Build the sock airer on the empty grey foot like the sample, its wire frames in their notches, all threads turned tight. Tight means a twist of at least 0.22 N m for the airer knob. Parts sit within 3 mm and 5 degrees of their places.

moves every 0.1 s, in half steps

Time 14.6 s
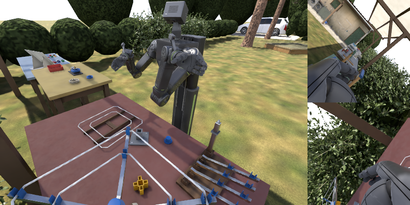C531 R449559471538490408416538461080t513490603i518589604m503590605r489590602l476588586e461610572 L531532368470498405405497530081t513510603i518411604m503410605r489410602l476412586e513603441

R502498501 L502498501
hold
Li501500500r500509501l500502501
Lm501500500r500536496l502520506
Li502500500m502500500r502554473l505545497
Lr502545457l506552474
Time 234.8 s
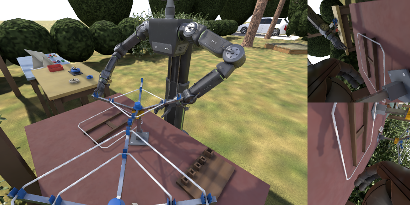C531 R390630488428555457557510418040t513513604i520565605m506566605r492534555l482533550e429564585 L510621421438554443568501427040t513487604i520435605m506434605r492466555l482467550e602540430

R505510513501502503500
R503502503
hold
hold
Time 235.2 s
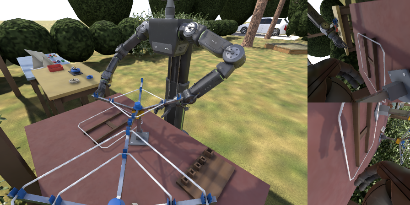C531 R390632490427554458556511418040t513513604i520565605m506566605r492534555l482533550e430565586 L510621421438554443568501427040t513487604i520435605m506434605r492466555l482467550e602540430

hold
hold
R503498499 L501500498
hold
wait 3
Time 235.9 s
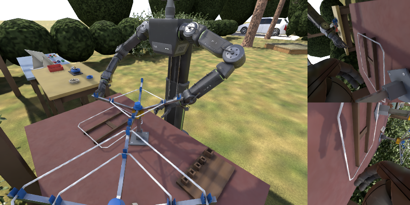C531 R390632490427554458556511418040t513513604i520565605m506566605r492534555l482533550e430566586 L510622420438554443568501427040t513487604i520435605m506434605r492466555l482467550e602540430

B500498504
B499493517
B498487536
B498480553
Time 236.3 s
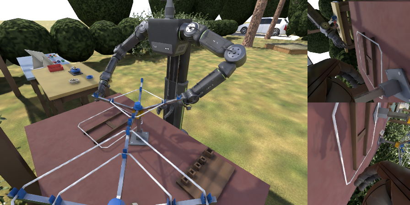C531 R392632483430554453561511422040t513513604i520565605m506566605r492534555l482533550e427566583 L517622421442554439573501432040t513487604i520435605m506434605r492466555l482467550e605540435

B498476563
B497475566
B497477562
B498481551
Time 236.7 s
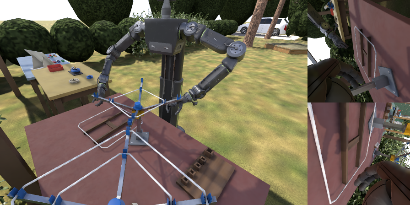C531 R399632466440554442574511434040t513513604i520565605m506566605r492534555l482533550e415566570 L532621428454554430584501446040t513487604i520435605m506434605r492466555l482467550e617540456

B499487535
B499494516
hold
hold
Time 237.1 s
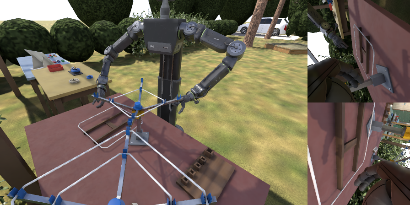C531 R401632461442554439577511437040t513513604i520565605m506566605r492534555l482533550e412566565 L535622429457554428586501449040t513487604i520435605m506434605r492466555l482467550e621540464

hold
L501498503
hold
hold
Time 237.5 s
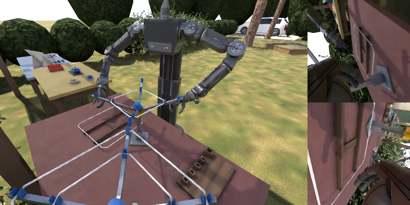C531 R401632461442554439577511437040t513513604i520565605m506566605r492534555l482533550e412566565 L536621429457554428586501449040t513487604i520435605m506434605r492466555l482467550e621540464

R497516507502500501500t500506500i500495500m500495500 L481506494t500495500i500505500m500505500
R495536511 L456514486500502500500m500509500
R496564509500500500500m500495500 L422524479501504503500i500505500m500504500
R500578506496502498500t500504500i500496500m500495500 L398534475502506505500t500496500i500505500m500504500
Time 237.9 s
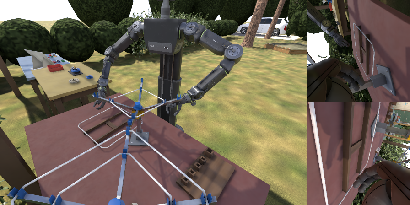C531 R400639462442554439577512437029t513518604i520560605m506560605r492534555l482533550e413567563 L527624427456554429585502448030t513483604i520440605m506440605r492466555l482467550e617544462

R498574506t500504500i500496500m500496500 L383544473503510508500m500503500
R497558507t500502500i500499500m500499500 L380554472504512506500t500497500
R498532506t500507499i500497500m500497499r500500499l500500498 L378558480499514497500t500499500i499500500m500500501
R500514504t500499500i500501500m500499500r500499500l501500500 L376558490492514488500t500496500i499502500m500501500
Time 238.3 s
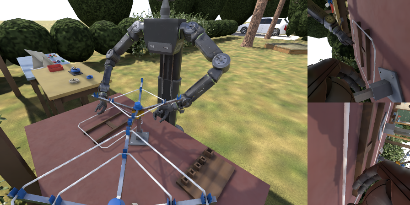C531 R400648463442554439576510436021t513523604i520557605m506557605r492534555l482533549e417571558 L506634422450554433581504442025t513480604i520443605m506442605r492466555l482467550e600556454

Rt500504499i500498500m500497499 L375554504488512482500t500499500i500501500
Rt500498500i500501500m500501500r500500501l500500501 L373550514486510481500t500498500
Ri500499500m500501500 L377548520489508485500t500494499i500503499m499504499r500500499l500500499
Rm500501501 L386546520t500499500i500501500m500501500r500501500l500499500
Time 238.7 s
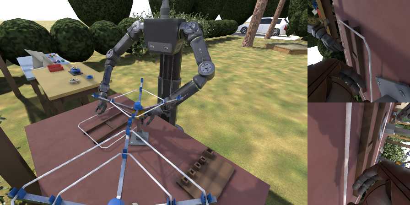C531 R400648463442554439576510436021t513523604i520557605m506557605r492534555l482533550e417571558 L487642424450554432578493438021t513478604i520444605m505444605r492466555l482467550e581567454

L407536516496502494500i500499500m500499500l500500501
L431528510497502497500m500498501r500500501l500500501
Rt500500501 L456518508
L472512506e455500499
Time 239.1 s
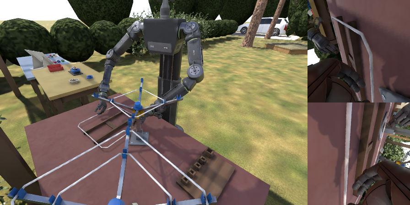C531 R400648463442554439576510436022t513522604i520557605m506557606r492534556l482533550e417571558 L472648425451554432577490436021t513477604i520444605m505443605r492466556l482467550e566572456

L485506505
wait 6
L504498502
hold
hold
L503498503
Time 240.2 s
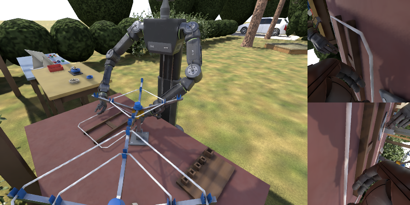C531 R400648463442554439576510436022t513522605i520557605m506557606r492534556l482533550e417571558 L471648426451554432577489437022t513478604i520444605m505443605r492466556l482467550e563571456

hold
hold
R495506491 L495506491
R488514482 L490512483
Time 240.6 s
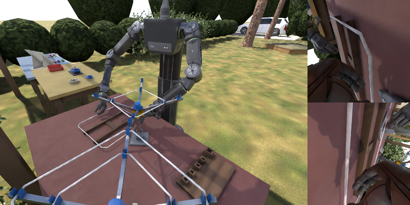C531 R399649463442554439576510436022t513522605i520557605m506557606r492534556l482533550e417571558 L471649425451554432577490437022t513478604i520444605m505443605r492466556l482467550e563571456

R482520475 L484516476
R481520477500498500500 L486516477
R484516482 L487514479
R488510486 L489510485
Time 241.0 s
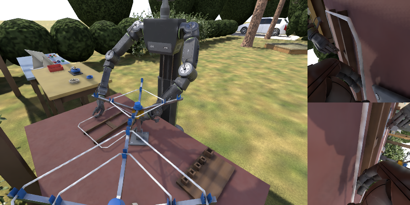C531 R396653458442554438577510437022t513522605i520557605m506557606r492534556l482533550e419571549 L468652421450554432576490436022t513478604i520444605m505443605r492466556l482467550e554569456

R492504492 L493506491
hold
hold
hold
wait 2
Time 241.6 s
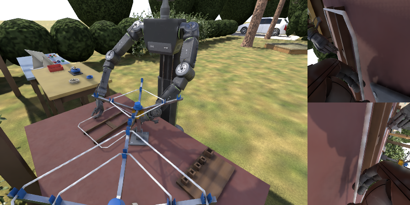C531 R395653458442554439577510437022t513522605i520557605m506557606r492534556l482533550e420571546 L467653420451554432577489436022t513478604i520444605m505443605r492466556l482467550e550569456

hold
R504498502
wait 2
Rt500506500i500496501m500494500 Lt500495500i500504500m500505500
Ri500496501
Rt500506500i500495500m500494500 Li500504500m500506500
Rt500506499i500493499m500494499 Lt500496500i500504500m500506500
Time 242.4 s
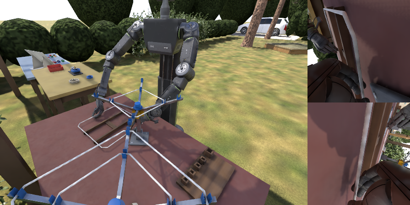C531 R395653458442554439577510437012t513527605i520553606m506551606r492534556l482533550e420571546 L467653420451554432577489436013t513473604i520447605m505448606r492466556l482467550e550569456

Rt500506500i500493500m500494500 Lt500497500i500504500m500506500
Ri500494500m500494500 Lt500497500i500504500m500506499
Rt500504500i500494500m500495500 Lt500496500i500505500m500506499
Rt500505499m500497499 Li500505500m500505500
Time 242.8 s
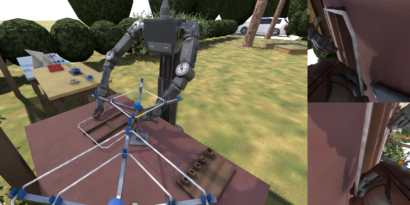C531 R395653458442554438577510437001t513532605i520546606m506545606r492534556l482533550e420571546 L467653420451554432577489436004t513470604i520452605m505455605r492466556l482467550e550569456

Rt500505498i500497499r500500499 Lt500496500i500505500m500499500
Rt501508497i499497498m499497498r500500497l501500498 Lt500496500i500505500m500499500
Rt501508497i499497498m499496498 Lt500498499i499501499m500503498
R504498502 Lt501494497i499503498m500506498r500500498l500500498
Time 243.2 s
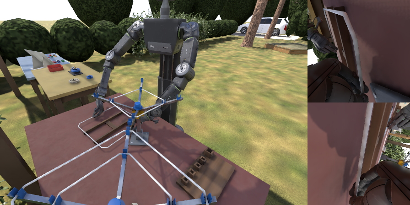C531 R395653458442554439577510437000t513534604i520544605m505545606r492534553l482533549e420571546 L467653420451554432577489436000t513467605i520456606m505455605r492466556l482467550e550569456

Rt501508497i499497499m500495497r500500498l501500498 Lm500505498l501500498
Rm500494497r500500498 Lt501493498r500500497
R501488503r500500498l500500498 L501488503t501492498m499505498l501500498
R502472501 L501472503r500500498
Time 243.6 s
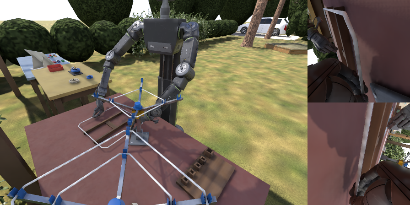C531 R395653458442554438577510437000t513534604i520544605m506545605r492534551l483533547e419571546 L467653420451554432576489436000t513468604i520456605m506456606r492466553l483467548e550569456

R502450501r500500498l500500498 L501452503r500500498l500500498
R504432502 L504434502
R503426503t500509497r500500498l500501498 L503428503t502492497m500506497r500500498l500500498
R503430503t501510497m499494497 L503430503t502490497i499503499r500500498
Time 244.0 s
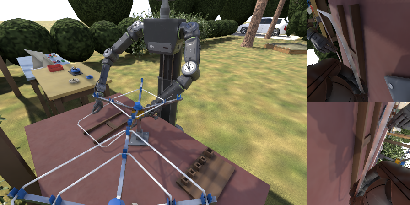C531 R395644458442554439577510437000t513533604i519543605m506545605r492534549l482533545e414567553 L467643420451554432577489437000t513467604i520456605m505456606r492466551l482467546e559567453

R502448501t501511496i499497499m499493497r499501498 L501446503t501490496i499504498m499507496r500500498l500499498
R503468499t501512496m499493496l500501499 Li498505498m499503498r500500498
L499486502t501491496m500503499r500499498l500499498
Rr500501499 L501496503i499505499
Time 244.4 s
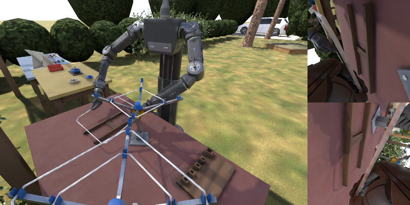C531 R395637458442554439577510437000t512533604i519542605m506544605r491535548l482534544e411564556 L467637420451554432577489437000t513465603i519456605m505461603r492466549l482466544e564566452

Ll500499499
Lr499499499
R502498510 L500498511
R500496520 L497496523
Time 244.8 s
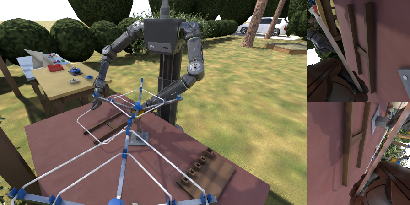C531 R395637458442554439577510437000t512533604i519542605m506545605r492535547l482534543e411564557 L467637420451554432577489437000t514466603i520457605m505462603r492465548l482465543e564566452

R497492538 L494492541r500499499
R493486553 L491486557
R490482576 L486480581e529578581
R487474599 L483474603r500499500e525586601
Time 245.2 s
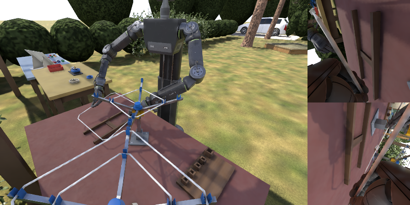C531 R393635466442554439577510437000t512533605i519542605m506545605r492535547l482534543e409562565 L466635428451554432576489436000t514466604i520457605m505462603r492464547l482465543e569575460

R484468617 L481468620e519584612
R482460627498500499500 L478460625e509572610
R479454628i500499500r500501500l500501499 L478454627497500501500e502558605
R480450626 L478448625e495548600
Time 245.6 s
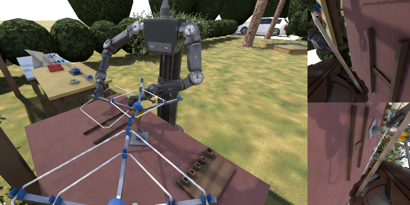C531 R390629486442554439577510437000t512533605i519542605m506544605r492535547l482535543e407554583 L462629449451554432576489436000t514466604i520457605m505462603r492464547l482465543e572588478

R482442622 L480440622e489538595
R484436617 L480432617
R484424610498500499500 L480422611
R486414602 L482412605
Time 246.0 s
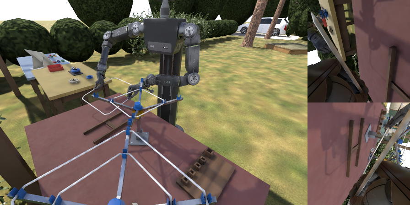C531 R387621504443554438577510437000t512533605i519542605m506545605r492536547l482535542e405537596 L459620466451553431576489436000t514466603i520457605m505462603r492464547l482465543e571594494

R489400589498502499500 L484398591500500500500
R494388571e503354519 L490386572500502500500
R501378544500502500500 L496376542e457500493
R509370515500502500500 L502370512502504501500e459486437
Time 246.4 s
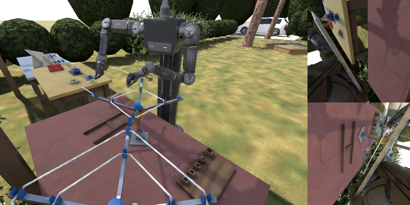C531 R385601520442554439576509436000t512533605i519542605m506545605r492536547l482535542e405513600 L457600481451553431576488436000t514466604i520457605m505462603r492464547l482465543e566595500

R516370483503502499500 L508372480e464466383
R523374455503504499500 L516378450503504499500e471452362
R530386432 L524390428504502500500e480448375
R536396418502502501500 L528400412504504500500e493446391
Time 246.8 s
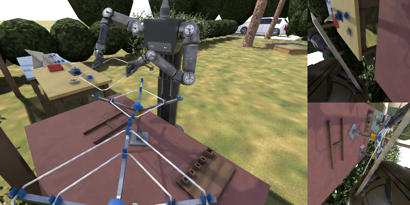C531 R388580514441555441575510435000t512533605i519542605m506545605r492536547l482535542e410497601 L459580474450554433575489435000t514466603i520457605m505462603r492464547l482465543e561589480

R538408409502502501500 L532410403e514434389
R542416403502502501500 L534418397502504501500e530424391
R547426396503502499500t502513495i500499499m499493497 L539428391504502502500e547410392
R550432391502502501500 L541436385504502500500e555414410
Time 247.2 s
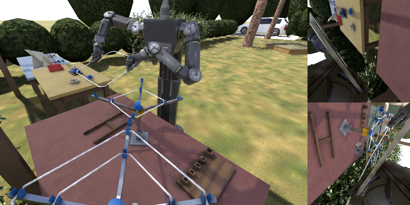C531 R394566498440556443574511434000t512533605i519542605m505544605r492536547l482535542e409505604 L464566457449556435574490433000t514466604i520457605m505462603r492464547l482465543e565577462

R551440387 L545444382504502502500
R552446385500504500500i499496498m500497498 L546450378
R556454385t501512496 L551458378502504501500
R561462385 L554464380
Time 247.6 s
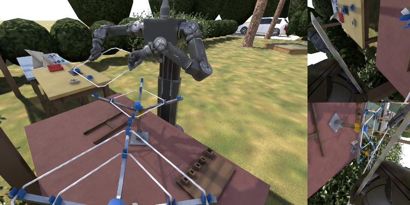C531 R402557479440557445573512433000t513535604i519542604m505539602r492536547l482535542e401527591 L472558437448557436573491432000t514467604i520458605m505462603r492464547l482465543e574565452

R567470385497502501500 L558470381
R572478385497504501500 L562476381499502502500
R579486388m500499500 L568484383
R584496392497504501500 L574492385497504503500e532478496
